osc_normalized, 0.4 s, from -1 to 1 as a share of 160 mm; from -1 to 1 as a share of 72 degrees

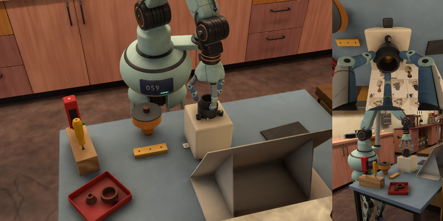R 382 173 198, 0 -1 -100, 34 94 -1, 63, tips 0 -39 146, 33 20 147, -34 20 147. Base. Camera 1325 11 886, -79 2 -61, 4 100 -3

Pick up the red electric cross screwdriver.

[-0.002, -0.009, 0.131, 0.000, 0.000, 0.000, -0.02, 0.000, -0.036, 0.006, 0.032, 0.013, 0.000, -0.026, 0.014, 0.000, 0.000, 0.000, 0.000]
